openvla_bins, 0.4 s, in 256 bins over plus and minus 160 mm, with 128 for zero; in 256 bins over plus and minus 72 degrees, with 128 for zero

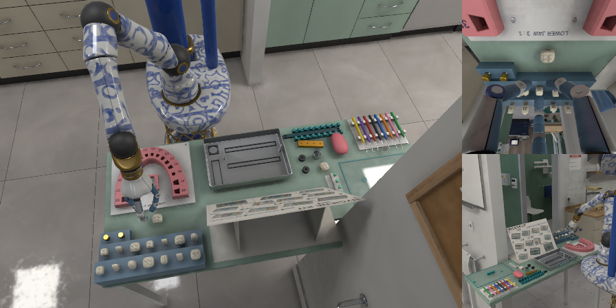R -266 178 966, 7 81 58, 93 16 -33, 27, tips 0 -21 147, 19 11 147, -19 11 147. Base. Camera 1030, 0 -50 -87

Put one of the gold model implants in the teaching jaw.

110 139 122 138 142 141 44 128 128 128 128 128 128 128 128 128 128 128 128
